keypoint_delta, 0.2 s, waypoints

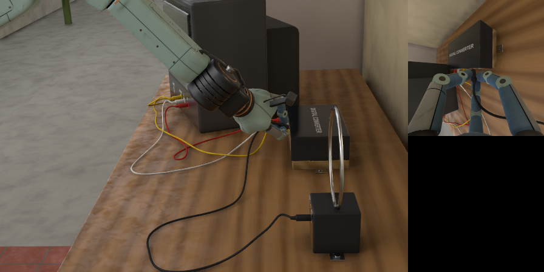R 139 453 1229, 56 57 60, -45 82 -36, 6, tips 0 -16 146, 6 5 145, -8 4 145. Base. Camera 569, -2 35 94, 100 6 0

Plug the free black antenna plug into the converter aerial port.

R507486507482530489484518491t500512494i489489491m512493493 B500500500
